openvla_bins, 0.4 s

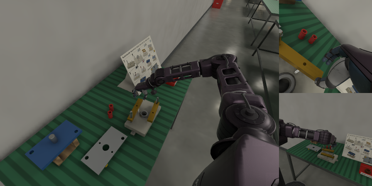R 2 24 805, -6 72 69, -93 -30 23, 41, tips 12 12 104, 20 66 105, 5 66 105, -8 34 56, -18 33 50. Base. Camera 1493, 5 -72 -69

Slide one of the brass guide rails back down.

127 150 149 128 128 128 130 128 128 128 128 128 128 128 128 128 128 128 128 128 128 128 128 128 128
